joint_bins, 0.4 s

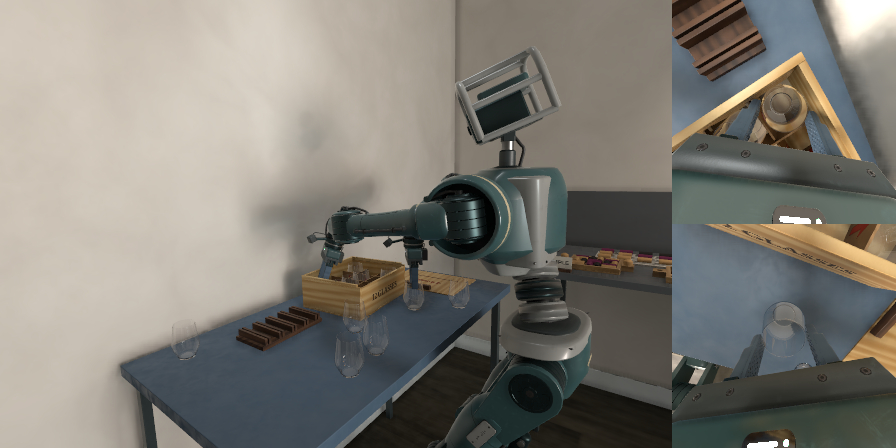R joints 97 31 -111 122 -94 72 56, 340 -85 891, 0 0 -100, 57 -82 0, 58. L joints 83 4 -92 53 66 -87 -79, 613 70 893, 22 26 -94, 76 -65 0, 64. Torso joints 389. Base. Camera -258 988 1281, 65 -75 -15, -76 -65 -4

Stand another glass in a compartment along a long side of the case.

128 128 128 128 128 128 128 119 138 132 134 138 132 115 128 148 128 128 128 128
